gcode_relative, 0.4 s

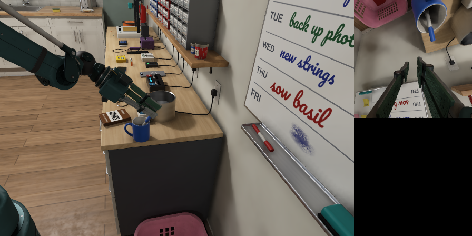R 613 -193 197, 45 -65 -62, 88 43 19, 27. Camera -29 -674 676, 73 42 -54, 52 -85 5

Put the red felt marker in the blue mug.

G91 G1 X-7.9 Y-83.5 Z26.6 A10.7 B0.0 C-12.3 S26.6
